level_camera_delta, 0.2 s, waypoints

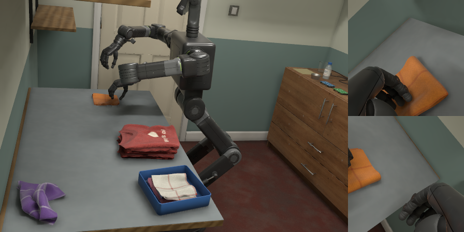R -294 647 2096, 0 100 0, -73 0 -69, 20, tips 15 29 125, 21 64 125, 4 64 125, -13 65 121, -27 66 109. L -221 761 1916, -19 98 -3, 97 19 15, 31, tips 15 -24 124, 21 -69 125, 4 -70 125, -12 -70 121, -28 -72 109. Base. Camera 784, 5 40 92, 99 -13 0

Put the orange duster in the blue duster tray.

R500500500500500500501t500500500i500500499m500501499r500500500l499500500 L500501500500499500501t500500500i500500500m500500500r500500500l500500500 B500500500
